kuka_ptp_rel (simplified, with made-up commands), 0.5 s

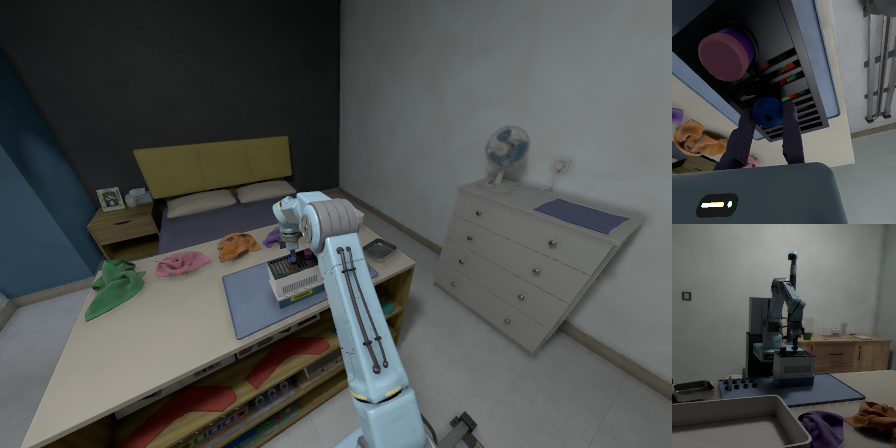R joints 11 44 8 73 -28 75 -99, 670 -69 196, 0 0 -100, -97 25 0, 32. Torso joints 517. Base. Camera 17 138 729, 74 -44 -50, -51 -86 0

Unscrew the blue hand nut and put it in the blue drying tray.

PTP_REL {A1 7.03, A2 1.77, A3 11.28, A4 -1.33, A5 -9.71, A6 2.21, A7 -48.70}
GRIP(0.3)
